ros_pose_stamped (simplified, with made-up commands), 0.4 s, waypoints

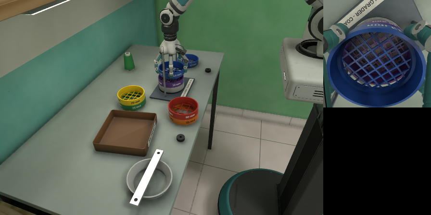R 627 -103 123, 0 0 -100, 100 -2 0, 123, tips 0 -71 147, 65 -22 147, 40 55 147, -41 56 147, -67 -22 147. Camera 317 868 671, 29 -74 -61, -95 -32 -6
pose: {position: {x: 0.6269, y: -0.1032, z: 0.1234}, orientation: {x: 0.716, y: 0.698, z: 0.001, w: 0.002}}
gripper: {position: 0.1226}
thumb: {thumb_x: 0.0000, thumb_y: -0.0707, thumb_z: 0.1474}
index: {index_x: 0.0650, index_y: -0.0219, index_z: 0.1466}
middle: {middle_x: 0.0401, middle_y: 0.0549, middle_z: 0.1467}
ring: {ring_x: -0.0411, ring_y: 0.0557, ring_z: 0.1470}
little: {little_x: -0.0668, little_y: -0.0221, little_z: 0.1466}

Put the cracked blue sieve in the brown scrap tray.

pose: {position: {x: 0.5165, y: -0.0873, z: 0.1187}, orientation: {x: 0.716, y: 0.698, z: 0.001, w: 0.002}}
gripper: {position: 0.1077}
thumb: {thumb_x: 0.0000, thumb_y: -0.0548, thumb_z: 0.1479}
index: {index_x: 0.0378, index_y: -0.0119, index_z: 0.1444}
middle: {middle_x: 0.0238, middle_y: 0.0331, middle_z: 0.1454}
ring: {ring_x: -0.0248, ring_y: 0.0348, ring_z: 0.1457}
little: {little_x: -0.0395, little_y: -0.0132, little_z: 0.1453}
